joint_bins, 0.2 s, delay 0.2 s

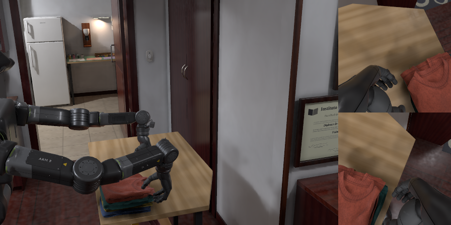R joints 72 16 -56 42 74 -93 35, 568 -127 118, -65 37 -66, 71 -1 -70, 48, tips 15 15 124, 21 79 125, 4 79 125, -13 79 122, -27 81 109. L joints 73 15 -58 39 75 -92 32, 571 133 117, -66 -35 -66, -71 1 70, 48, tips 15 -15 124, 21 -78 125, 4 -79 125, -13 -79 122, -27 -81 109. Torso joints 311. Base. Camera 305 -1362 834, 26 92 -30, 96 -28 -3

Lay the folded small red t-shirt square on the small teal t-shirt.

125 142 130 159 123 129 138 255 128 121 127 128 136 127 128 135 128 128 135 128 128 134 125 125 144 130 163 123 131 139 255 128 135 127 128 120 127 128 120 128 128 122 128 128 122 125 128 128 128 128
